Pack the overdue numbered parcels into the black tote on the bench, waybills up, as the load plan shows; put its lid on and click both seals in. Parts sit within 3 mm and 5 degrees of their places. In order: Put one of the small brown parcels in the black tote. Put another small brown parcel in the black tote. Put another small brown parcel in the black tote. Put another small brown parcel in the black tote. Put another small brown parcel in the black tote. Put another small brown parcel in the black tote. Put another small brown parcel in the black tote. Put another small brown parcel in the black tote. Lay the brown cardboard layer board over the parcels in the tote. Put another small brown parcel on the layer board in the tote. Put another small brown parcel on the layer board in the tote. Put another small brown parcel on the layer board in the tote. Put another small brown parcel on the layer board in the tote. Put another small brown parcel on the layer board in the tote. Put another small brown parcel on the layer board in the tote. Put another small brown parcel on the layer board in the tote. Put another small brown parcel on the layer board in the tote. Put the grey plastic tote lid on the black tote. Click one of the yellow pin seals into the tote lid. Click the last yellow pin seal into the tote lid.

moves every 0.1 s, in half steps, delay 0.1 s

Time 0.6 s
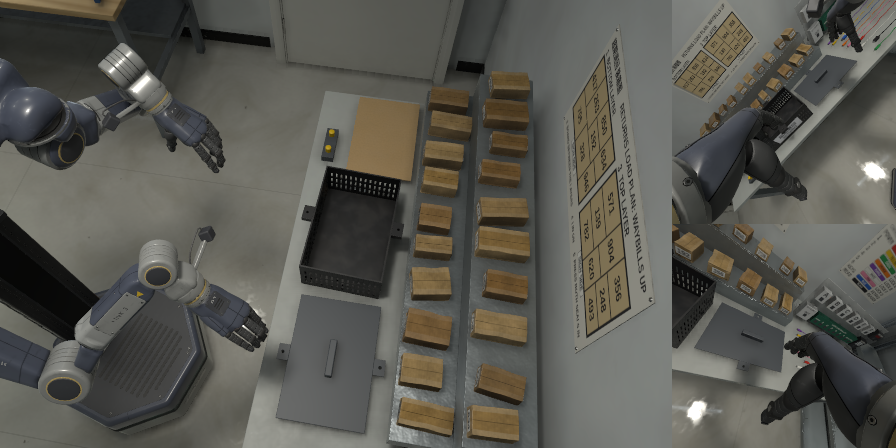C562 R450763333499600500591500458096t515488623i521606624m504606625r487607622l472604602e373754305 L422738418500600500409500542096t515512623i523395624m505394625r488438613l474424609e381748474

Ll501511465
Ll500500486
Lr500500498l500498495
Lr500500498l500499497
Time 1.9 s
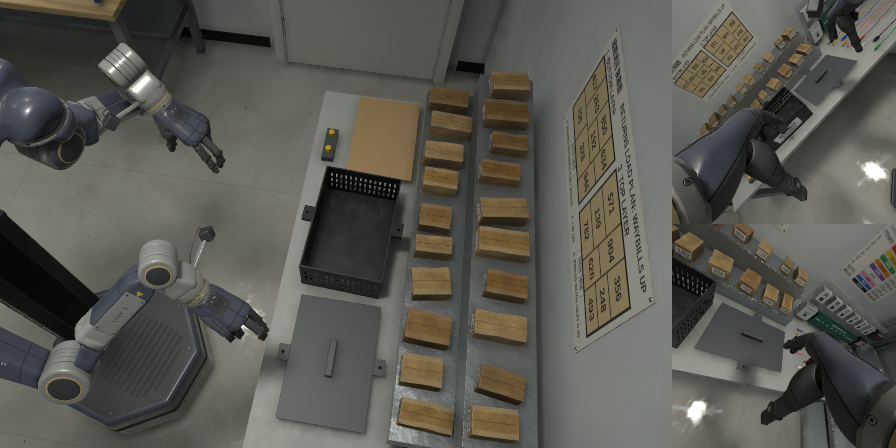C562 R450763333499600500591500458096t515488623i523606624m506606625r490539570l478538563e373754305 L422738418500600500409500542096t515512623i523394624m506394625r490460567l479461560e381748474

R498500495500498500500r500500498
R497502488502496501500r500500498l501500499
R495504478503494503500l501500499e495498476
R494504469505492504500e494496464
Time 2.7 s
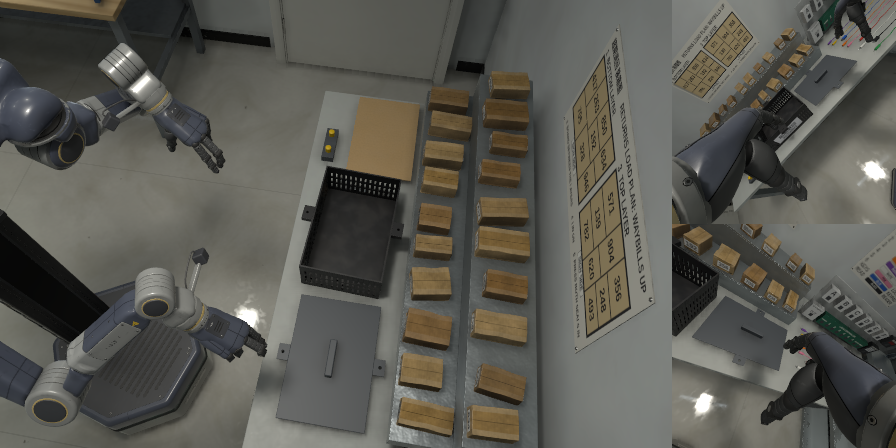C562 R449765322495600504595506468096t515488623i523606624m506606625r490540567l479539560e370754295 L422738418500600500409500542096t515512623i523394624m506394625r490460566l479461560e381748474

R477508439511482505500e467500437
R472508435512480503500e461498435
R466506434513478501500e452496430
R460506434515478500500e445496432
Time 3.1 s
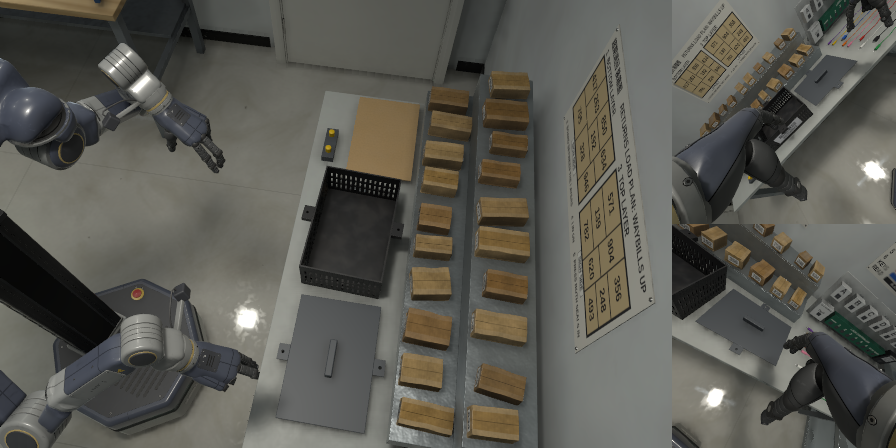C562 R444767309491599511598511483096t515488623i523606624m506606625r490540567l479539560e363754281 L422738418500600500409500542096t515512623i523394624m506394625r490460566l479461560e381748474

R452502435518480499500e438496433
R447502437519480497500e432496437
R444498440520480496500e425496442
R440494443521482492500e418496448
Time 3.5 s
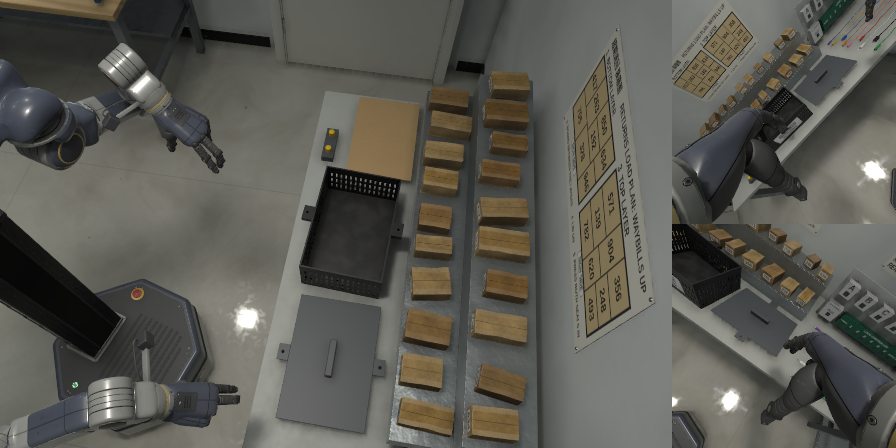C562 R434768296489597522599511500096t515488623i523606624m506606625r490540567l479539560e350753266 L422738418500600500409500542096t515512623i523394624m506394625r490460566l479461560e381748474

R436490447521484487500e413498454
R434488453522486486500e410498462
R432484456522488486500e411496469
R434480462523490484500e409496477
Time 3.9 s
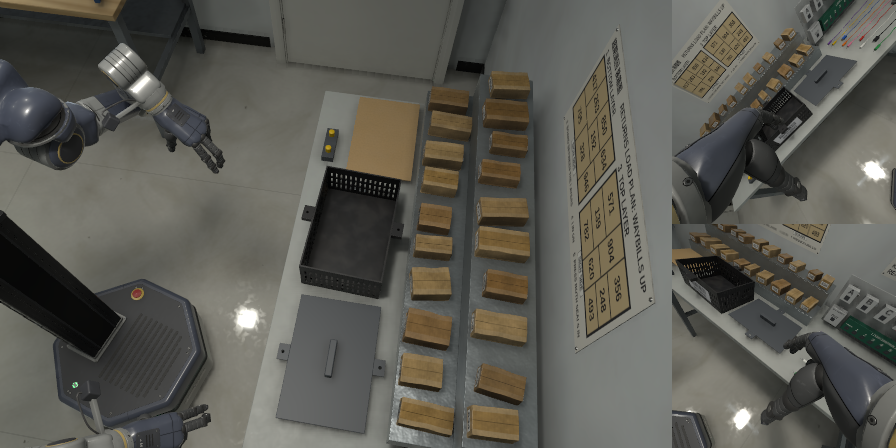C562 R420766285495593536599500513096t515488623i523606624m506606625r490540567l479539560e331753256 L422738418500600500409500542096t515512623i523394624m506394625r490460566l479461560e381748474

R437476465523494482500e412498487
R440474469522496479500e415498495
R442472472521498479500e419496499
R445472475518502480500e424496503
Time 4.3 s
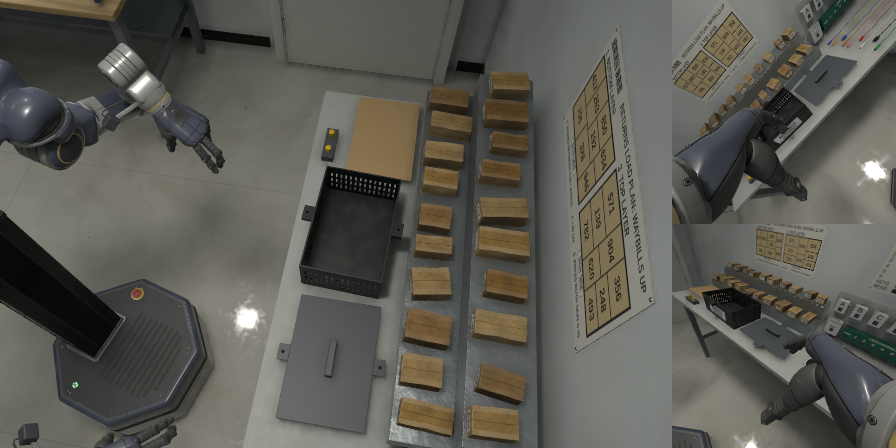C562 R408760278507586551597483515096t515488623i523606624m506606625r490540566l479539560e311753252 L422738418500600500409500542096t515512623i523394624m506394625r490460566l479461560e381748474

R451472478515504481500e431498508
R456474480514504482500e440498511
R462476483514504484500e449498512
R467478485511504485500e458498512
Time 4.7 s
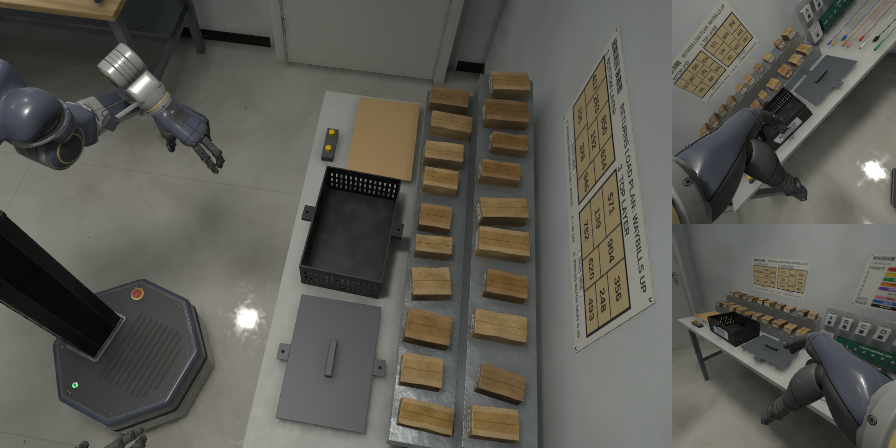C562 R398754273520577560594468510096t515488623i523606624m506606625r490540566l479539560e295752254 L422738418500600500409500542096t515512623i523394624m506394625r490460566l479461560e381748474

R473480488508504486500e465498510
R478484490507504490500e474498510
R484490493505502494500e482498507
R491494496
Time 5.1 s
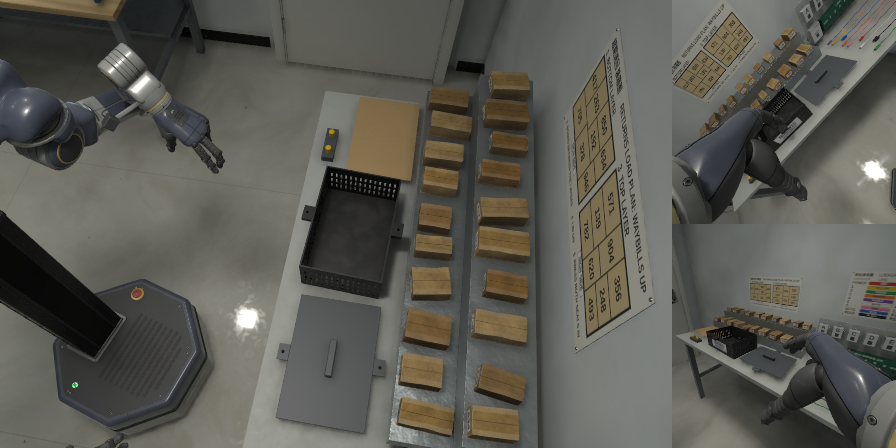C562 R393750270529571564591459505096t515488623i523606624m506606625r490540566l479539560e287752256 L422738418500600500409500542096t515512623i523394624m506394625r490460566l479461560e381748474

hold
hold
hold
hold
hold
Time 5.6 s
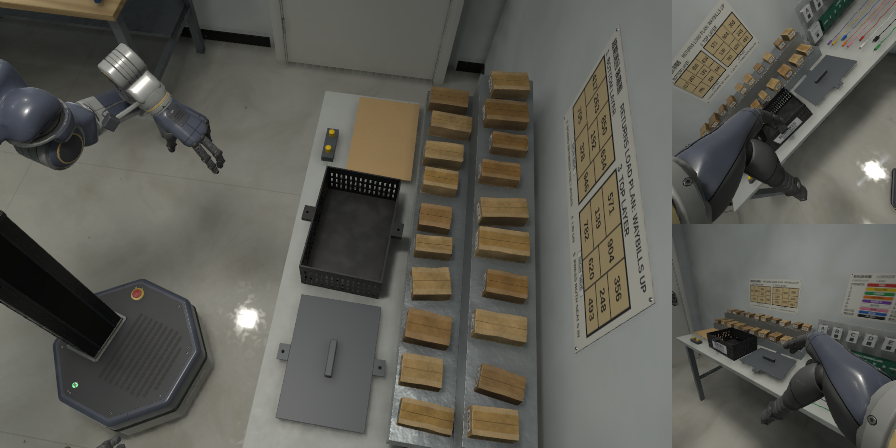C562 R393749270529571564591458504096t515488623i523606624m506606625r490540566l479539560e286751257 L422738418500600500409500542096t515512623i523394624m506394625r490460566l479461560e381748474

hold
R497498503
hold
hold
R497500501
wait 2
L497502501
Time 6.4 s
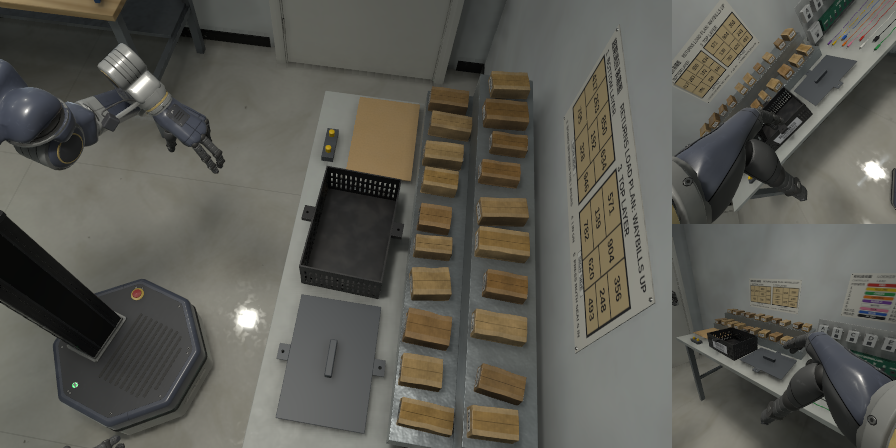C562 R392749270529571564591458505096t515488623i523606624m506606625r490540566l479539560e285751257 L422738418500600500409500542096t515512623i523394624m506394625r490460566l479461560e381748474

L497504503499500502500
L496508505500500504500
L494514508499498506500e486506502
L491522509498498510500e479510504
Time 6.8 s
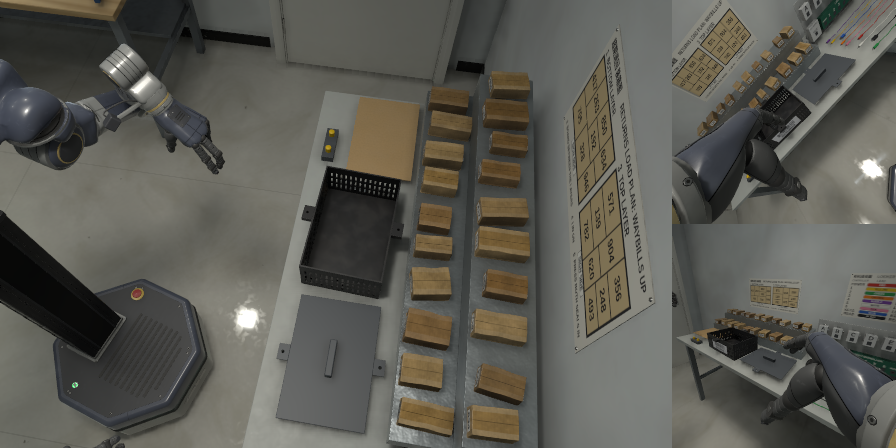C562 R392749270529571564591458505096t515488623i523606624m506606625r490540566l479539560e285751257 L422740419497600500409498542096t515512623i523394624m506394625r490460566l479461560e381748474

L490526509497498512500e474512504
L487530510496498514500e471514502
L484534511495498515500e467516501
L483540510494496517500e463520499
